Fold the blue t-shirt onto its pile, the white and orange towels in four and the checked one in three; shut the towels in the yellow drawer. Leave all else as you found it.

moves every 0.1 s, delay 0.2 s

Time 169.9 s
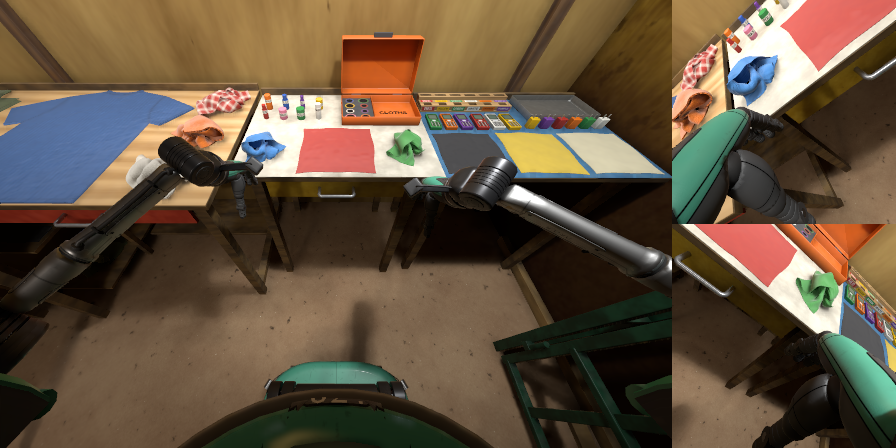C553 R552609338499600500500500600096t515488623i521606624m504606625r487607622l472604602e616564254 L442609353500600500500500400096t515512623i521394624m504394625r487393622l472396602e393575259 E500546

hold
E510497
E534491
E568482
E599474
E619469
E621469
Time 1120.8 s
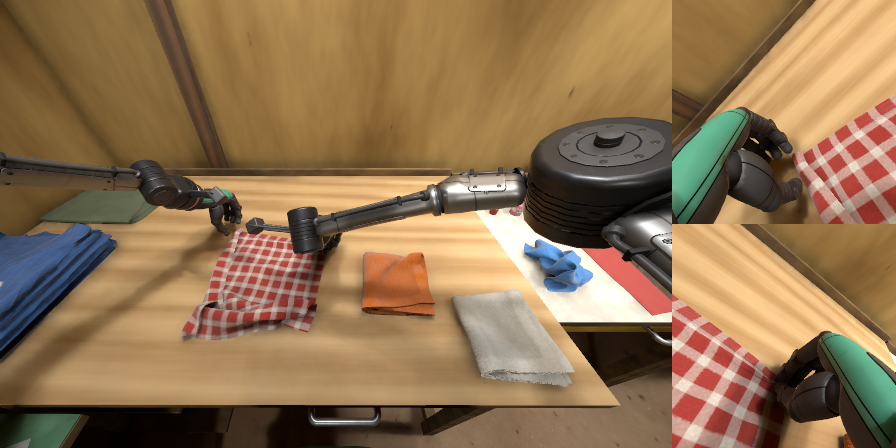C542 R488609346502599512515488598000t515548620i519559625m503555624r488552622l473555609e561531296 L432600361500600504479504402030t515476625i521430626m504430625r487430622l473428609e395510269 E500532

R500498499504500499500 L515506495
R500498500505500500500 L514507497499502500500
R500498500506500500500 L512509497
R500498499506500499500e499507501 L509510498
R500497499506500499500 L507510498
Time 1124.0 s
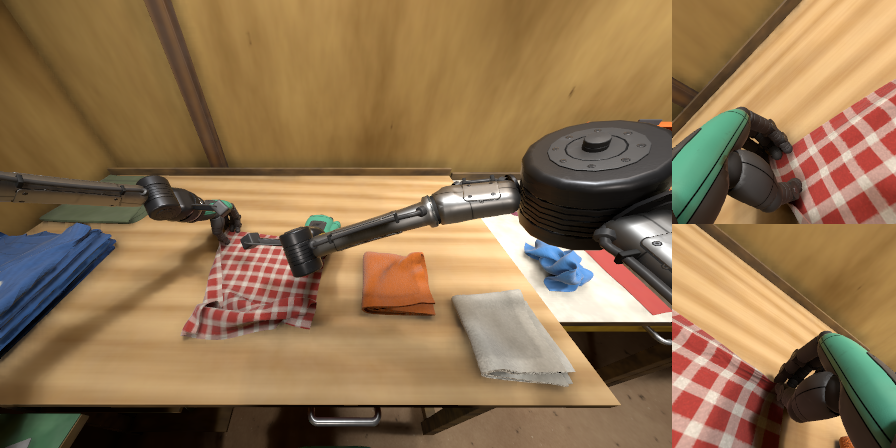C542 R488607346505596529514471595000t515548620i519558625m503555624r488552622l473554609e560532296 L429607360501600503484503401030t515476624i521431626m504430625r487430622l473428609e394514271 E500532

L498500500
Lt500500499
Lt500500499
Lt501500500
Lt500500501m500500501
Lt500501501i500502500r500502500l500502500
L500501500t500496499i500505499m500501500r500507500l500507500
L500502500t501495499i500505499m500502499r500508500l500507500
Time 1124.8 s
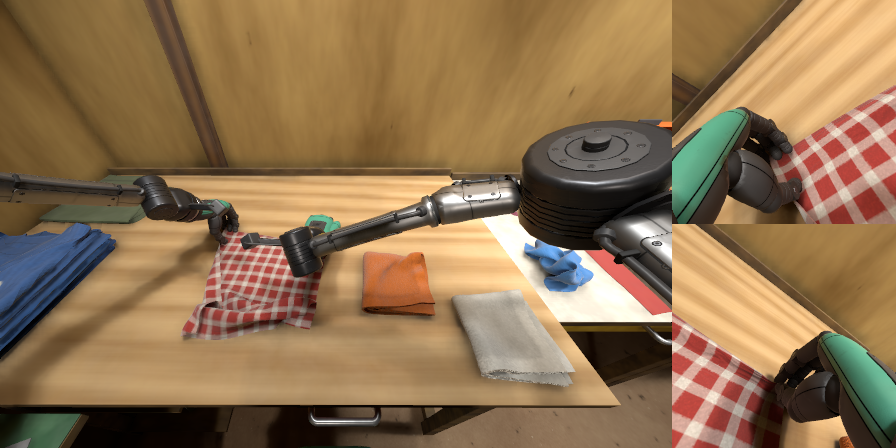C542 R488607346505596529514470595000t515548620i519558625m503555624r488552622l473554609e560532296 L427607360501600503485503401030t515475624i521431626m504431625r487430622l473428609e393514270 E500532

L500503500t500496499l500506500
L500504501t500499500i500501500
Lt500501500
Li500499500
hold
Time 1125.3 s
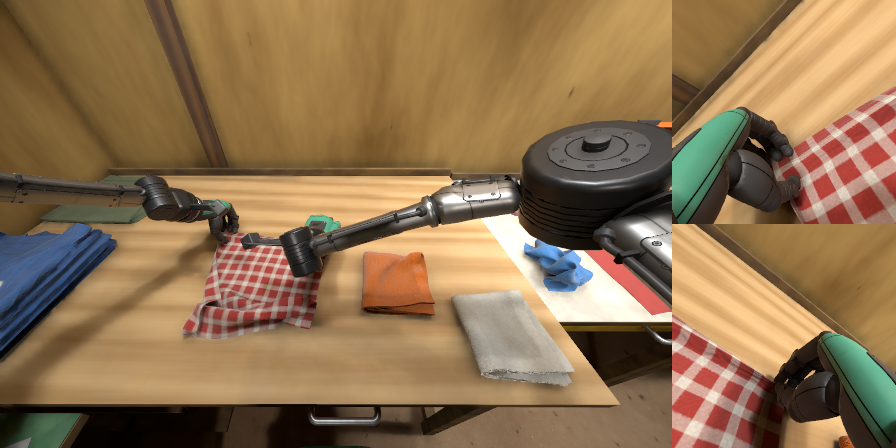C542 R488607347505596529514470594000t515548620i519558625m503555624r488552622l473554609e560532296 L427608361501600503485503401024t515473623i521435625m504433625r487437622l473436609e393514271 E500532

hold
L499504499t501501501
L499504498t501497500i500501500m500501500
L499504498t501489498i500505499m500503500
L499504498t502481495i499511498m500505499
L499504498t504472489i499515495m500508497r500501500l500501500
L499504497t503477490i499514495m500508498r500503500l500502500
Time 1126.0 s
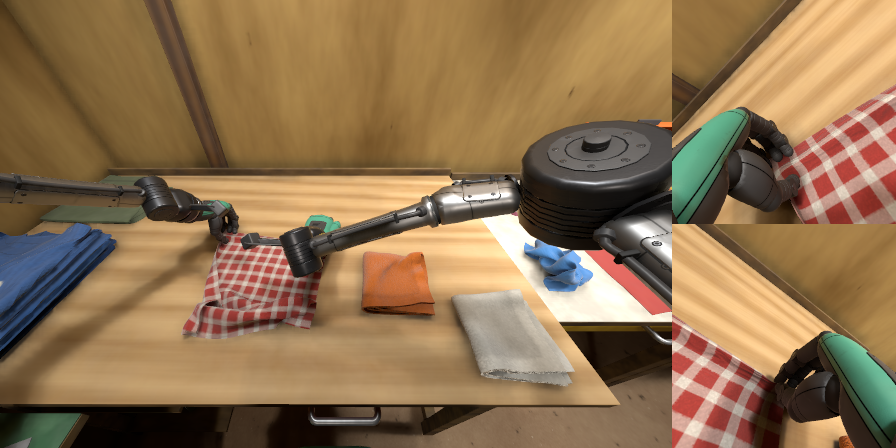C542 R488607346505596529514470594000t515548620i519558625m503555624r488552622l473554609e560532296 L427608360501600503485503401020t515470623i521436625m504434625r487438622l473436609e393514271 E500532

L499503496t502485494r500504500l500503500
Lt502484493i500512496m500504499l500503500
L499503497i500513496m500505499r500503500l500503500
L499503497t502483492i500515495r500503500l500503500
L499503496i499515495m500505499l500503500
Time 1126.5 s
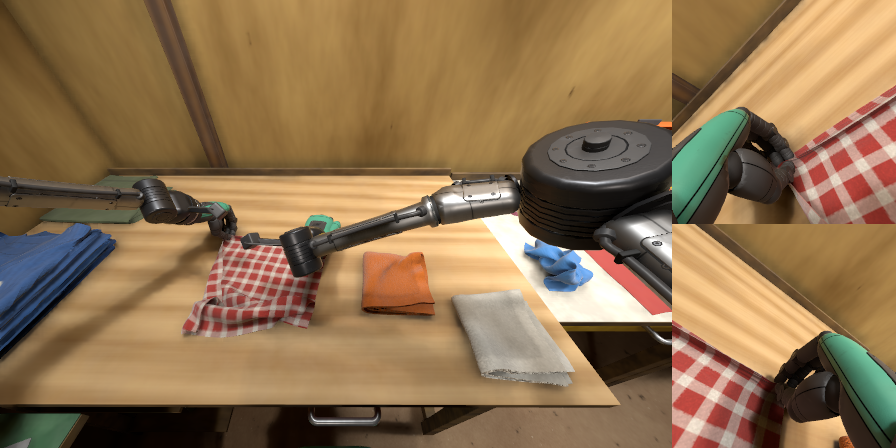C542 R488607346505596529514470594000t515548620i519558625m503555624r488552622l473554609e560532296 L427608359501600504485504401000t516456620i521442623m504441623r487441622l473439609e392515270 E500532

L499503496t502481491i499516495m500505499r500503500
L499504496t502479490i498517494m500506498l500502500
L499504497m500506498r500502500l500502500
L499504497t502478489i498518493m500507498r500502499l500503500
Lt503477488i499519492
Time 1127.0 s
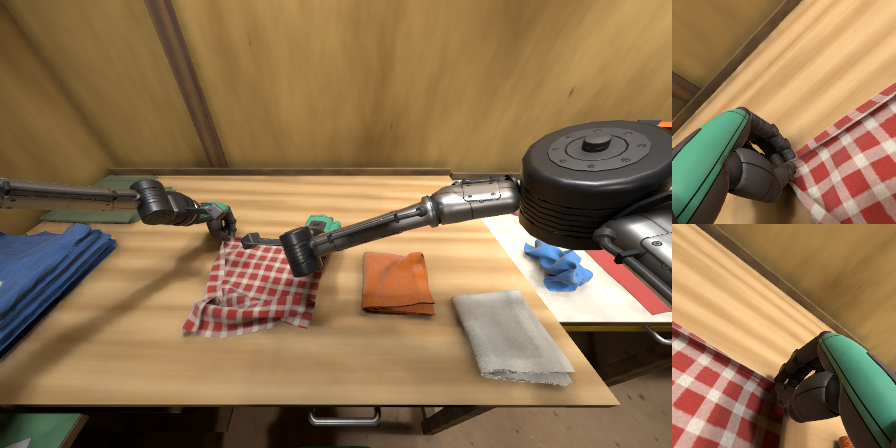C542 R488607346505596529514470594000t515548620i519558625m503555624r488552622l473554609e560532296 L427608358501600504485504401000t517456621i521442625m504444623r487445622l473443609e391515269 E500532

Li500520492r500502500
Lt504476488m501507497l500501500
hold
Li501521492r500501500l500501500
Lt503475487
